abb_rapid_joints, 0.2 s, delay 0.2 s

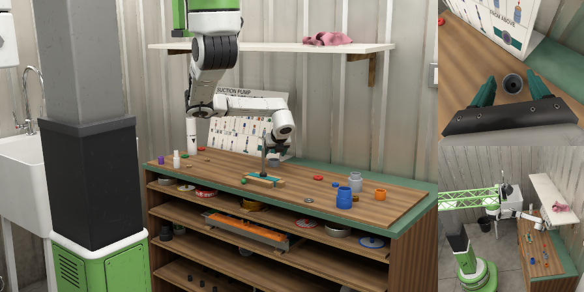R joints -61 58 96 87 -14 -77 93, 886 211 68, 45 54 -71, 77 -64 0, 66. Torso joints 529. Base. Camera -636 -907 607, 71 66 -26, 68 -74 -3
MoveAbsJ [-61.4,58.5,96.2,86.7,-13.6,-77.2,92.6], vmax, fine, tool0;
g_MoveTo 65.6;
Set_torso [529.0];
Set_base [0.0,0.0,0.0];

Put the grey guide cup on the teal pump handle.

MoveAbsJ [-60.8,57.3,96.9,84.6,-12.4,-75.6,92.1], vmax, fine, tool0;
